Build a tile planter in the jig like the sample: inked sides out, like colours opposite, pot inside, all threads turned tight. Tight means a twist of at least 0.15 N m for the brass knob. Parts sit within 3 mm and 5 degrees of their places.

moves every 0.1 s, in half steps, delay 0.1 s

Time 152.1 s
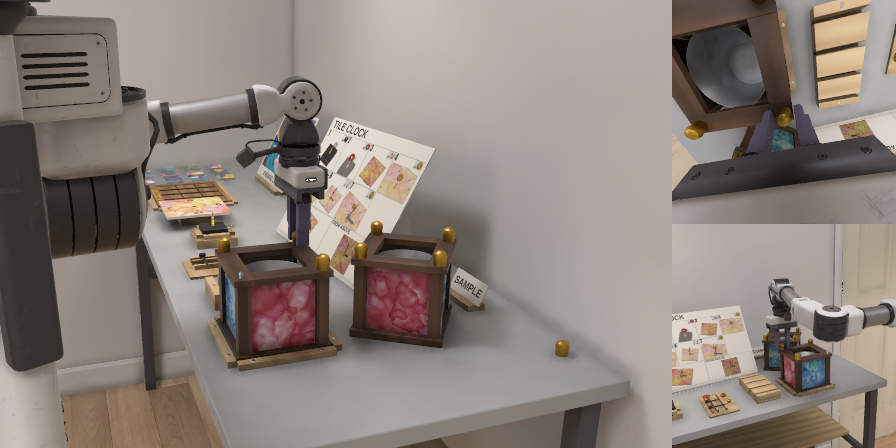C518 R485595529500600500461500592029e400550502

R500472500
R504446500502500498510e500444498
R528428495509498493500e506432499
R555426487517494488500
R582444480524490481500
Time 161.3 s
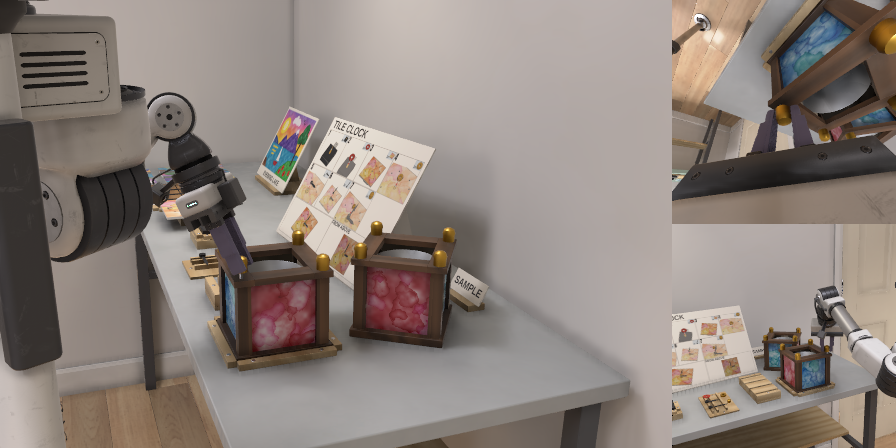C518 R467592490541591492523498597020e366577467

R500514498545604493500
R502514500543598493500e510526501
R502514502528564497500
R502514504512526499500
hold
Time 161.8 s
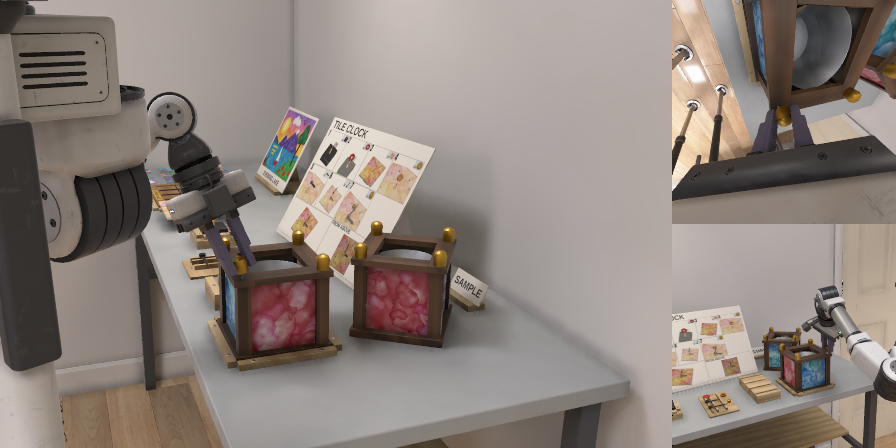C518 R467592489540591491580470553020e368580468

hold
R502504502
R502498502
R502496502
hold
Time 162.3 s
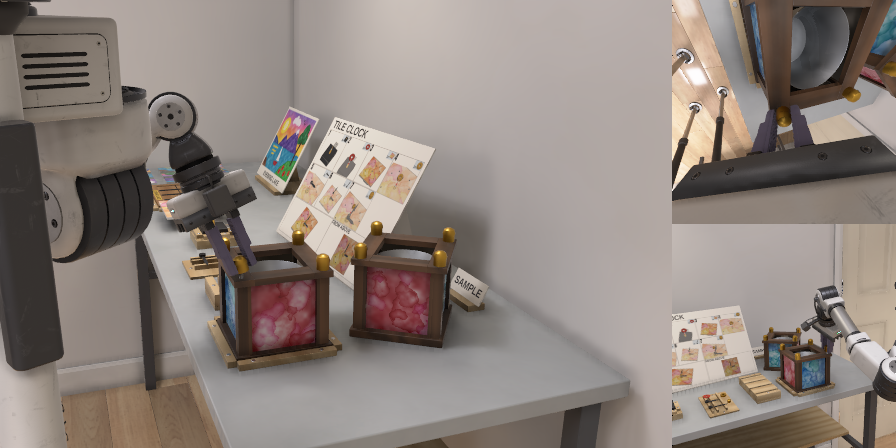C518 R467592489540591492580470552020e368580468

hold
hold
R500500500488474503500
R500500500477446507500
R500500500467424508500
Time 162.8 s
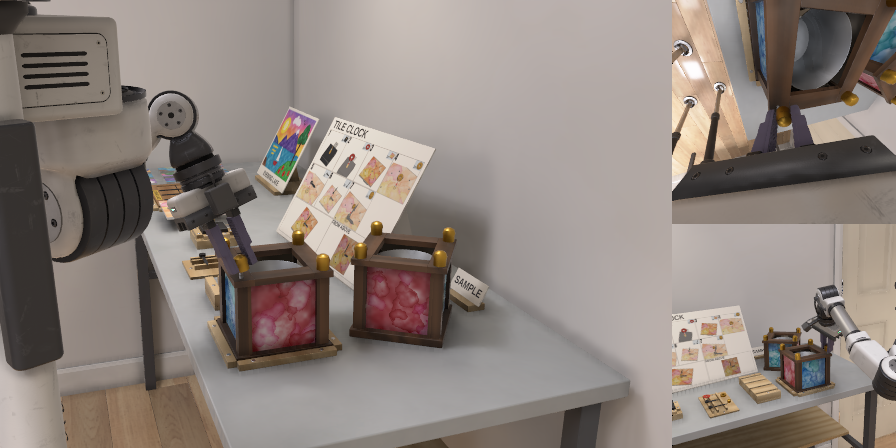C518 R467592489540591492573474563020e368579468

R500500498463416508500e494484499
R500500498467424508500
R500500498474444505500
R500500500486468504500
hold
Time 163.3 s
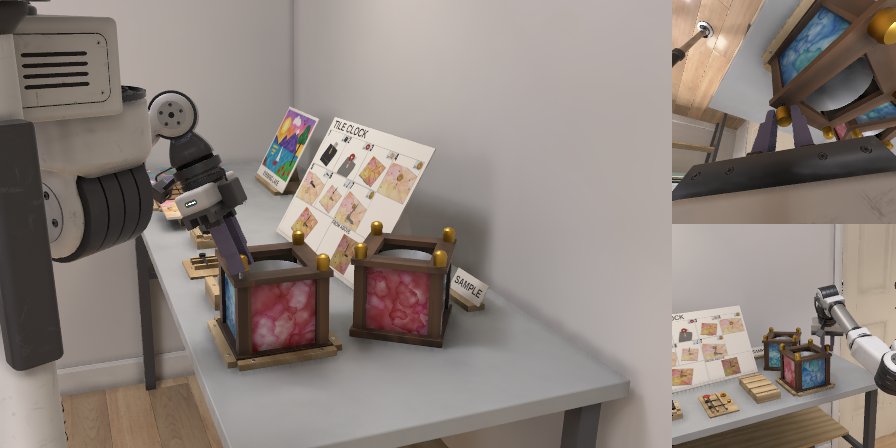C518 R467592489540591491523499597020e366575468

R500508500
R500516500
hold
R500512500
hold
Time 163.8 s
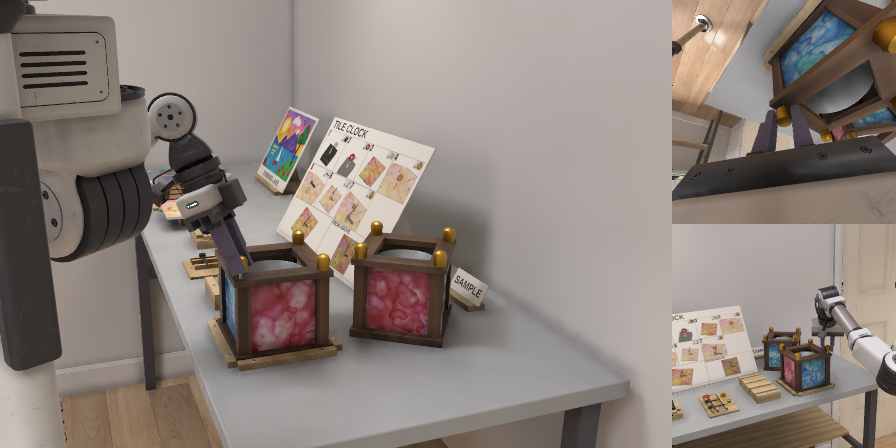C518 R467593489540591492520500598020e365575467

hold
R500512500518542498500
R500512500537586494500e508526499
R500512500545606491500e512530501
R502512502543600491500e512526501
R502502502529564492500
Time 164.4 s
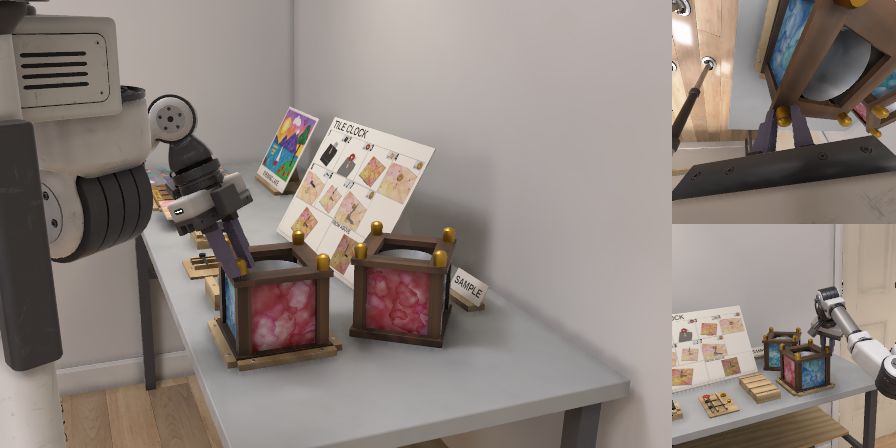C518 R467594489540591491563480575021e367579467

hold
hold
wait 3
R502502502502500498510
R502502502502500498508
hold
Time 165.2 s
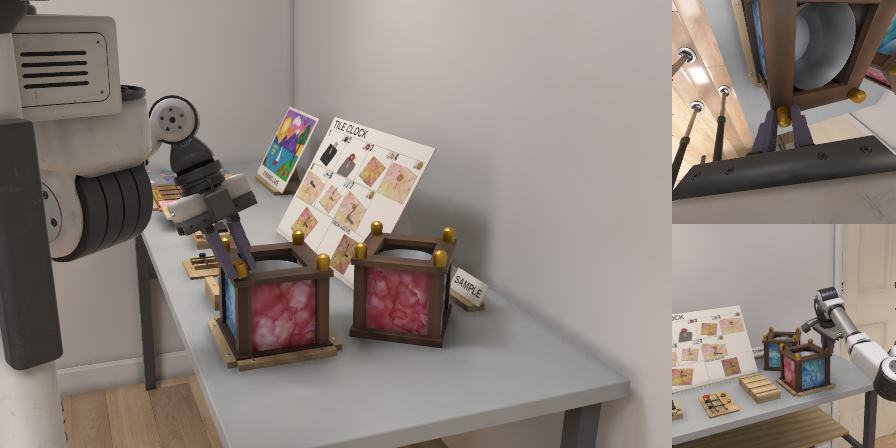C518 R467594489539592490580471552020e368580468

hold
hold
hold
R500504502500496504500
R500504502499488512500
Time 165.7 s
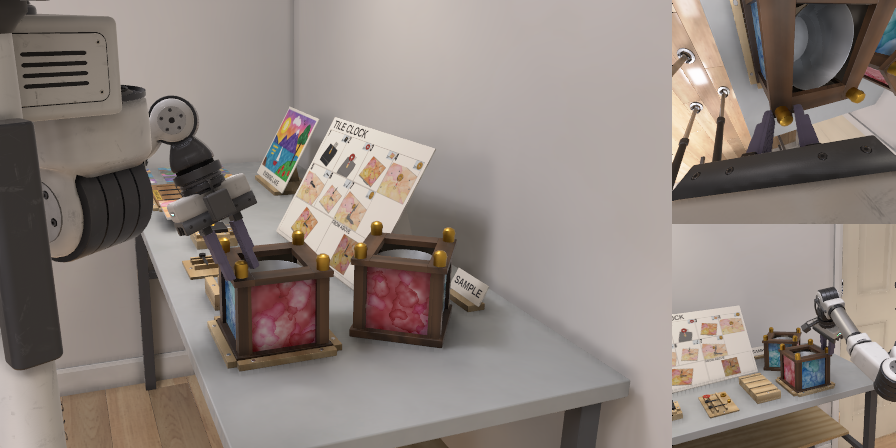C518 R467594489540591491580470552028e368580467

R500504502499478522500
R498504502498470532500
R496504500498464536500e521396560
R496502500501462538500e525384559
R496500500502466534500e530398551
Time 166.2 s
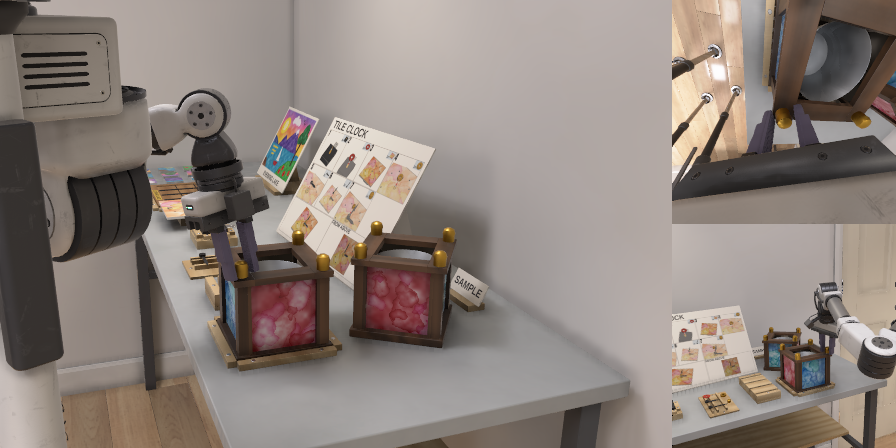C518 R467595489517599497570490571028e371566478

R498500502503472526500e531414539
R498500502502480518472e521428522
hold
hold
hold
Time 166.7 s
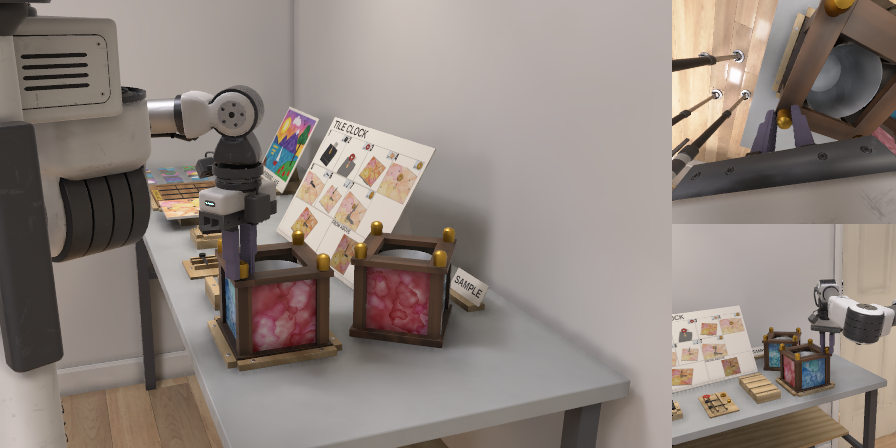C518 R467595489500600500557500582021e377545487

hold
hold
R500500500500516500500
R500500500500558500500
R500500500500594498500
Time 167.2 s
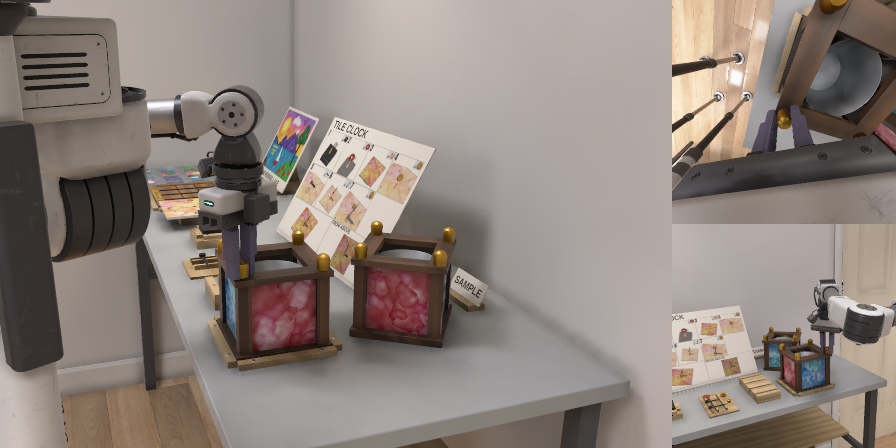C518 R467595489500600500564500577020e377545487

R500500500500608498500
R500498500500608498500
R500498500500610498500e502500500
R500498500500610498500e496484497
R498498500500610498500
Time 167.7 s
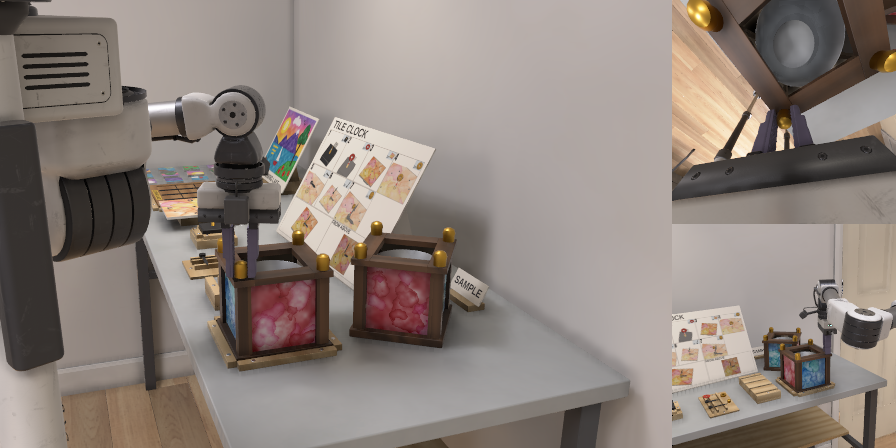C518 R467595490500600500600500490020e378548487

R498498500500610498500
R498498500500610498500
R496498500500608500500e498496498
R496500500500608500500e493476495
R494500501500610500500
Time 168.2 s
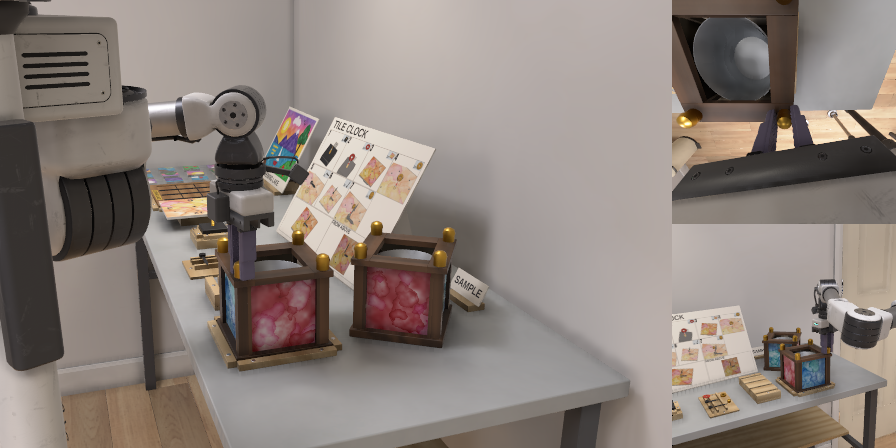C518 R467595489500600500546500411020e378548487

R494498503500610500500
R494498503500610500500
R494500503500610500500
R494500503500610500500e498484496
R495500505500608500500
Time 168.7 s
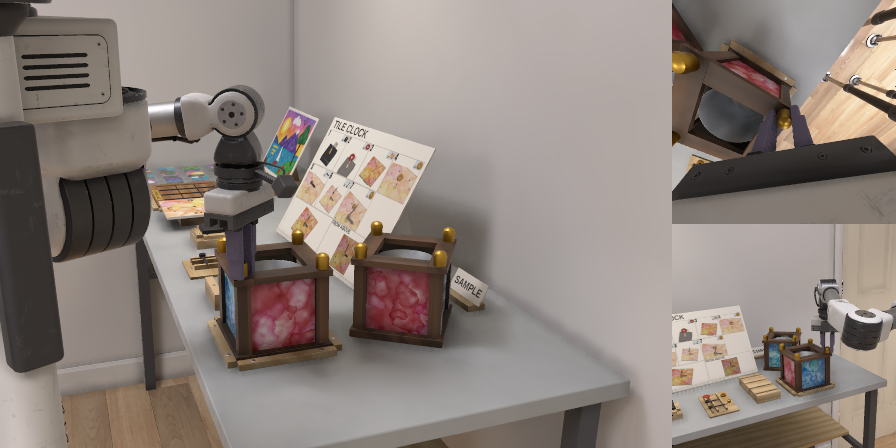C518 R467595489501600500451500413020e377550487

R495500505502608500500
R497502504502610500500
R497502504502610500500
R497502506502608500500e498480496
R499502506502608500500e496474497
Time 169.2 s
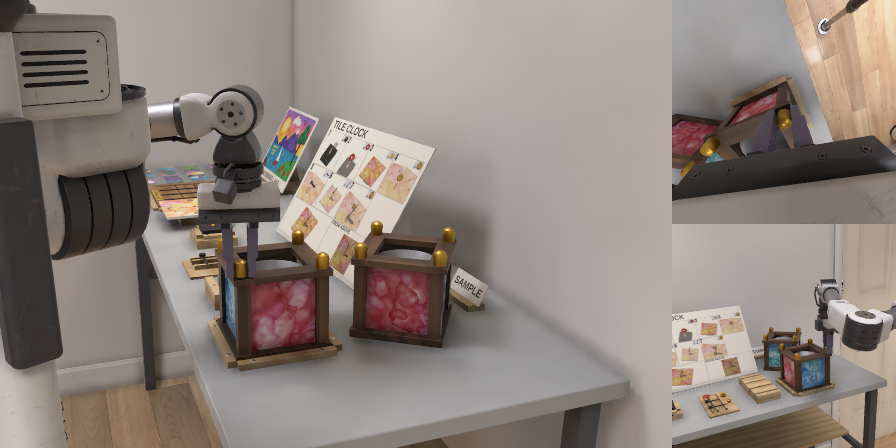C518 R467594489501600499400501494020e377550487

R499500506502610500500
R499500506502610500500
R501500506500608500500
R500500504500608500500
R500500504502610498500
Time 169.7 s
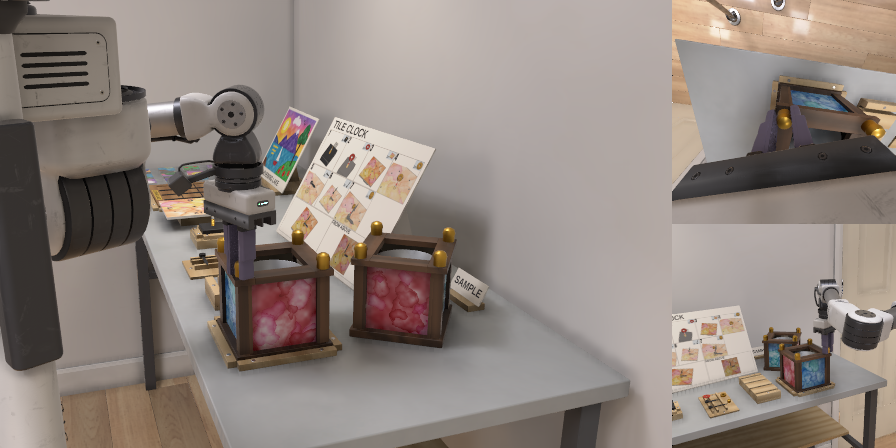C518 R467595489500600499440500580020e377549487

R500500504502594498510
R500500504500552500508
R500498504500516500500
hold
hold
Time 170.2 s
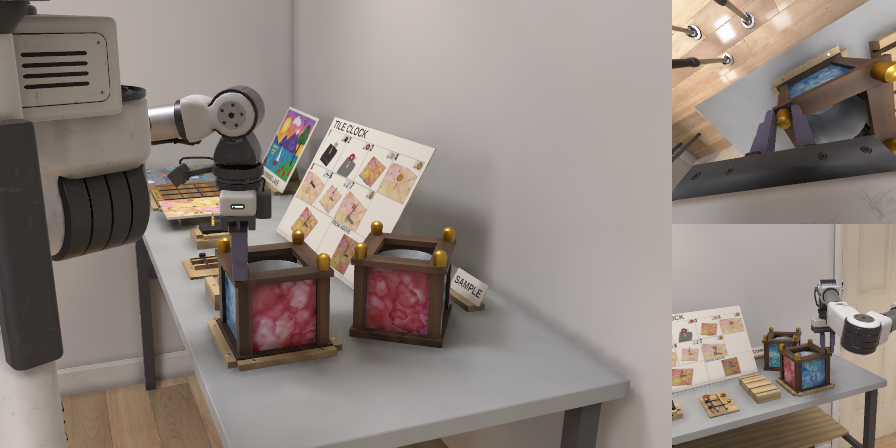C518 R467595489500600500489500599028e378552488

hold
R502500500500482500500
R500500500500440500500
R500500500500404500500
R500500498500388500500
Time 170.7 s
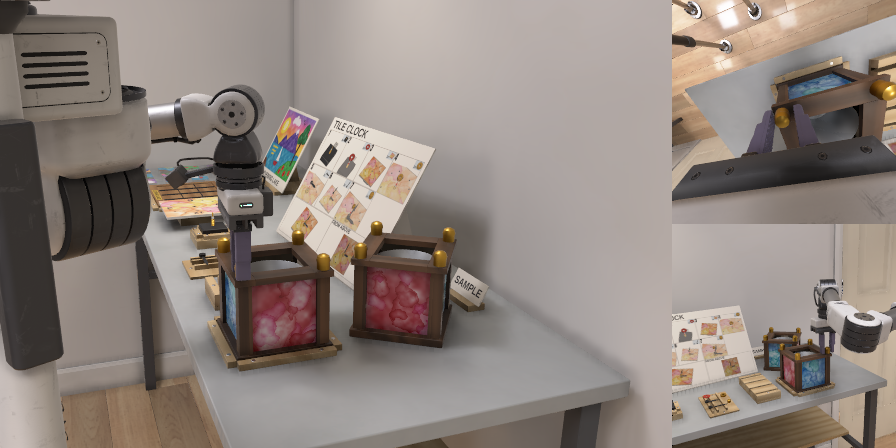C518 R467595490500600500462500592028e378551487

R500500498500384500500
R500500500500384500500
R500500500500384500500
R500500500500384500500
R500500500498384502500
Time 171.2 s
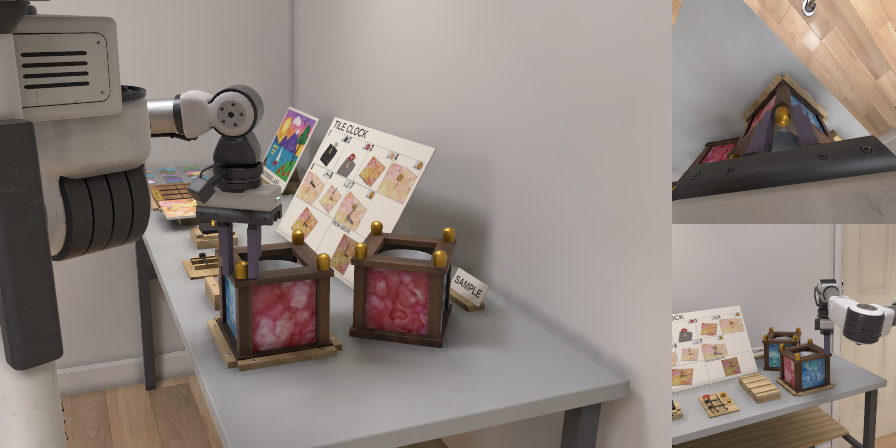C518 R467594489500600501401500514028e377545486

R500500500498384500500e498482496
R500500500500384500500
R500500500500384500500
R498500500500386502500
R500500500500384502500
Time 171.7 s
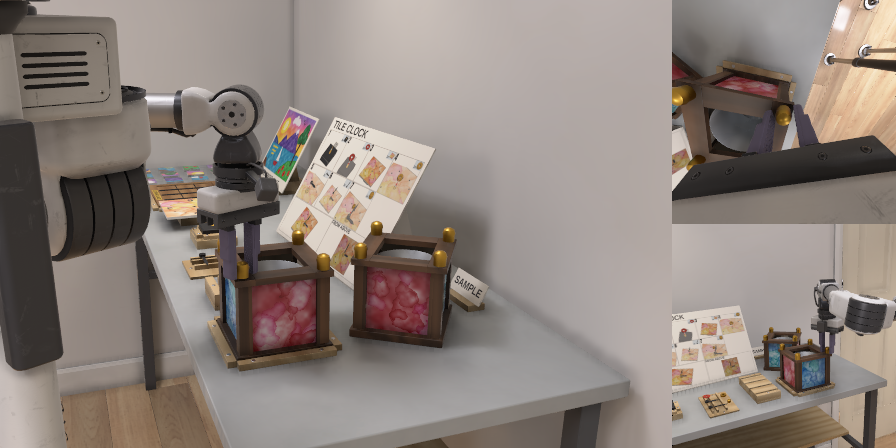C518 R467594489500600500439500421028e376539486

R500500500500384500500
R500500500500384500500e499478494
R498500500500384500500
R500500500500386502500
R500500500500386502500
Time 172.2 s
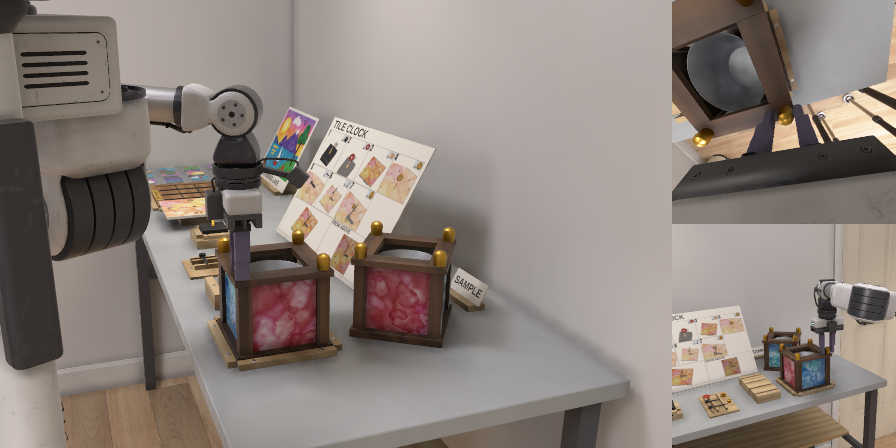C518 R467595490500600500538500408028e376532484

R502500500500384500500
R500500500500384500500
R498500500500384502500e503470492
R500500500500402502472
R500500500500444500500
